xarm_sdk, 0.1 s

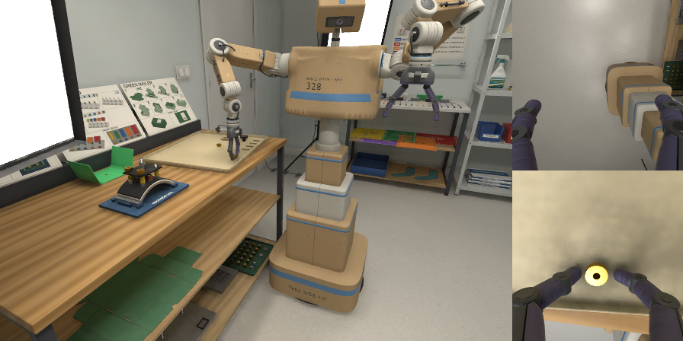R 300 -377 21, 0 0 -100, -99 -15 0, 36, tips 0 -26 146, 0 26 147. L 389 333 285, 0 0 -100, 0 -100 0, 126, tips 0 75 146, 0 -74 147. Base. Camera 1446 299 485, -83 -41 -38, -43 90 -2
right.set_servo_cartesian([300.2, -377.2, 20.9, 179.9, 0.0, -81.6])
right.set_gripper_position(242)
right.move_thumb(0.0, -26.4, 146.1)
right.move_index(0.0, 26.1, 146.7)
left.set_servo_cartesian([388.5, 332.7, 284.7, 179.9, 0.1, 0.0])
left.set_gripper_position(850)
left.move_thumb(0.0, 74.6, 146.0)
left.move_index(0.0, -74.0, 146.6)
base.move(0.0, 0.0, 0.0)

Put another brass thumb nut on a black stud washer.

right.set_servo_cartesian([301.6, -376.5, 20.5, 179.9, 0.0, -81.6])
right.set_gripper_position(175)
right.move_thumb(0.0, -21.4, 146.1)
right.move_index(0.0, 21.0, 146.7)
left.set_servo_cartesian([388.5, 332.5, 284.7, 179.9, 0.1, 0.0])
